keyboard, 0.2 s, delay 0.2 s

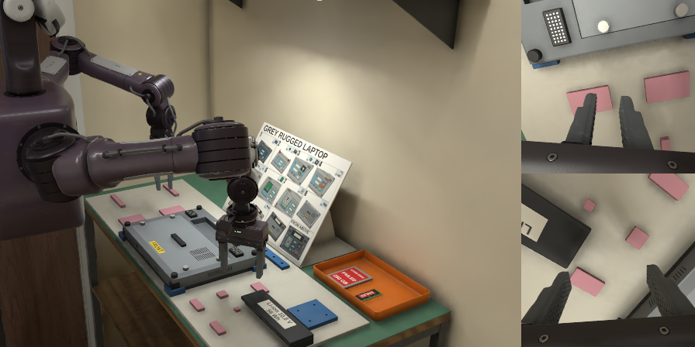R -34 706 1216, 0 100 0, -94 0 34, 76. L -270 663 1614, 0 100 0, -96 0 -27, 23. Base. Camera 1564, 1 36 93, 100 -1 0

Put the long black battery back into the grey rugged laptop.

R> d12 f2 s19 q8 L> a6 r6 w14 q8
